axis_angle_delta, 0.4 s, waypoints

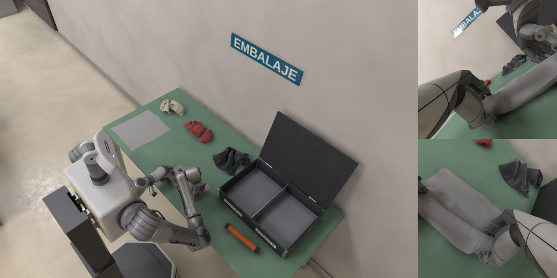R 500 -44 27, -42 -4 -91, 90 8 -42, 33, tips 14 25 135, 25 74 136, 7 75 136, -11 67 132. L 475 145 33, 58 4 -81, -81 -6 -58, 31, tips 14 -25 134, 26 -72 136, 6 -73 136, -11 -66 132. Base. Camera -128 -791 1603, 47 47 -75, 73 -69 2

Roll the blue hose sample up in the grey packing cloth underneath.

right position: -0.1 -0.1 0.0; rotation: 0.08 -0.99 0.09 2.4; gripper: 1.8; thumb: 0.3 2.6 -0.7; index: -0.2 -1.4 -0.4; middle: 0.0 -0.8 -0.2; ring: 0.0 0.1 0.0
left position: 0.2 0.1 0.2; rotation: -0.14 0.77 0.63 1.4; gripper: 5.1; thumb: -0.1 0.7 0.0; index: -0.1 -1.0 0.0; middle: 0.0 -0.9 0.0; ring: 0.0 -1.6 0.0
base: 0.0 0.0 0.0
